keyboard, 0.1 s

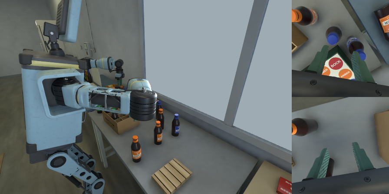R -96 473 723, -12 99 -9, -61 0 79, 47. L -270 449 1276, -9 100 2, 21 -1 98, 47. Base. Camera 1444, -1 42 91, 100 3 0

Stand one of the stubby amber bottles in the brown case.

R> d3 f2 s22
